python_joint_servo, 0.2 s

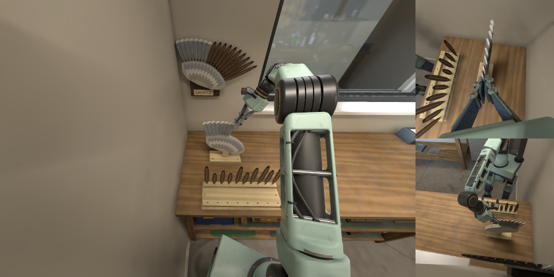R joints -22 47 -16 61 38 86 -135, 574 261 275, -24 40 -88, 69 71 13, 2. Torso joints 423. Base. Head 24 45. Camera -5 168 736, 65 29 -71, 41 -91 0
arm.servo_j([-0.383, 0.825, -0.282, 1.066, 0.656, 1.495, -2.357])
arm.gripper.move(0.002)
torso.move(0.423)
base.move(0.000, 0.000, 0.000)
head.move(0.417, 0.784)

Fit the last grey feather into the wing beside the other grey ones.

arm.servo_j([-0.388, 0.830, -0.282, 1.065, 0.649, 1.489, -2.360])
arm.gripper.move(0.026)
